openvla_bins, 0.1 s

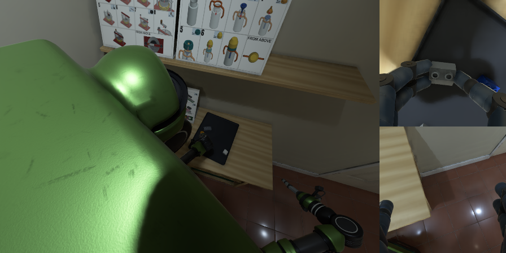R 587 333 675, 43 -3 90, 83 40 -38, 126, tips 0 -75 146, 12 74 147, -12 74 147. L 93 150 957, 0 51 86, 2 -86 51, 25, tips 0 21 144, 12 -22 147, -12 -22 146. Base. Head 58 59. Camera 1805, 0 -51 -86

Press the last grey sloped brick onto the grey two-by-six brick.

128 128 128 128 128 128 255 128 128 128 128 128 128 128 128 128 126 122 128 128 123 123 22 128 128 128 128 128 128 128 128 128 128 128 128 128 128
